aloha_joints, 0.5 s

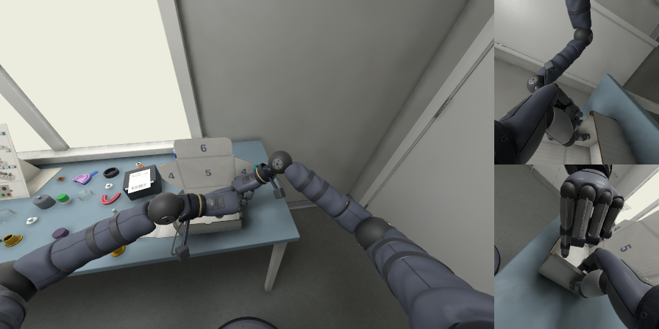R joints 48 27 -48 96 80 -74 -40, 499 -21 51, 3 13 -99, 1 99 13, 0, tips 14 38 125, 17 57 124, 7 46 60, -10 43 56, -22 42 51. L joints 49 44 -64 125 60 -37 -26, 440 -15 101, 45 -36 -82, 7 93 -37, 0, tips 21 -44 80, 18 -48 125, 6 -44 74, -10 -41 66, -22 -39 60. Torso joints 630. Base. Camera 129 -10 551, 76 -8 -65, -10 -99 0
[0.851, 0.761, -1.120, 2.181, 1.051, -0.652, -0.447, 0.00, 0.021, -0.044, 0.080, 0.018, -0.048, 0.125, 0.006, -0.044, 0.074, -0.010, -0.041, 0.066, -0.022, -0.039, 0.060, 0.832, 0.464, -0.834, 1.671, 1.403, -1.295, -0.706, 0.00, 0.014, 0.038, 0.125, 0.017, 0.057, 0.124, 0.007, 0.046, 0.060, -0.010, 0.043, 0.056, -0.022, 0.042, 0.051, 0.630, 0.000, 0.000, 0.000]

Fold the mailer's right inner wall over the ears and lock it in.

[0.852, 0.751, -1.128, 2.158, 1.063, -0.645, -0.462, 0.00, 0.021, -0.045, 0.081, 0.018, -0.048, 0.125, 0.006, -0.043, 0.074, -0.010, -0.041, 0.066, -0.022, -0.038, 0.060, 0.816, 0.451, -0.845, 1.624, 1.405, -1.286, -0.733, 0.00, 0.017, 0.059, 0.117, 0.019, 0.044, 0.119, 0.007, 0.045, 0.062, -0.010, 0.042, 0.056, -0.021, 0.041, 0.052, 0.629, 0.000, 0.000, 0.000]
